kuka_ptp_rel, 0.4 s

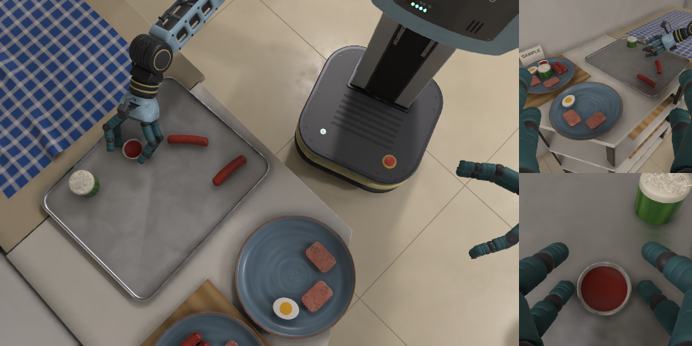R joints -6 40 16 90 60 -42 66, 550 -485 40, 81 6 -58, 8 -100 0, 57, tips 19 -37 131, 19 36 131, -19 36 131, -19 -36 131. L joints 12 39 12 132 -86 71 -116, 445 153 338, 47 -85 -25, -88 -47 -5, 112, tips 19 66 131, 19 -66 131, -19 -66 131, -19 66 131. Torso joints 635. Base. Camera 697 -100 1104, -20 -9 -97, -43 90 0

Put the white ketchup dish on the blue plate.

R: PTP_REL {A1 0.09, A2 -0.05, A3 -0.10, A4 -0.01, A5 -0.13, A6 0.01, A7 0.09}
R: GRIP(50.7)
R: SET_thumb({thumb_x 0.0, thumb_y 5.3, thumb_z -0.7})
R: SET_index({index_x 0.0, index_y -5.4, index_z 0.0})
R: SET_middle({middle_x 0.0, middle_y -5.4, middle_z 0.0})
R: SET_ring({ring_x 0.0, ring_y 5.4, ring_z 0.0})
